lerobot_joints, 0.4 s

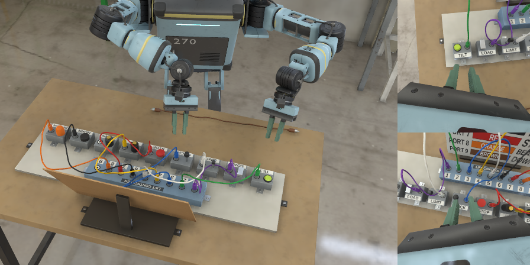R joints 138 16 -115 91 81 -64 69, 618 -63 172, 52 -2 -85, 13 -99 11, 23. L joints 126 51 -101 96 84 -60 14, 625 260 162, 47 -19 -86, -53 -84 -10, 23. Torso joints 426. Base. Camera 1686 -51 1234, -71 4 -71, 1 100 4
{"right_j1.pos": 138.1, "right_j2.pos": 16.3, "right_j3.pos": -115.0, "right_j4.pos": 90.9, "right_j5.pos": 80.5, "right_j6.pos": -64.4, "right_j7.pos": 69.1, "right_grip.pos": 21, "left_j1.pos": 126.2, "left_j2.pos": 51.0, "left_j3.pos": -100.6, "left_j4.pos": 95.9, "left_j5.pos": 84.4, "left_j6.pos": -59.9, "left_j7.pos": 13.9, "left_grip.pos": 21, "t1.pos": 425.6, "forward.pos": 0.0, "left.pos": 0.0, "turn_left.pos": 0.0}

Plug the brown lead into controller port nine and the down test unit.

{"right_j1.pos": 142.8, "right_j2.pos": 18.7, "right_j3.pos": -112.3, "right_j4.pos": 99.0, "right_j5.pos": 97.3, "right_j6.pos": -78.4, "right_j7.pos": 49.1, "right_grip.pos": 21, "left_j1.pos": 133.9, "left_j2.pos": 52.3, "left_j3.pos": -104.4, "left_j4.pos": 100.7, "left_j5.pos": 88.6, "left_j6.pos": -78.4, "left_j7.pos": -2.3, "left_grip.pos": 21, "t1.pos": 426.2, "forward.pos": 0.0, "left.pos": 0.0, "turn_left.pos": 0.0}
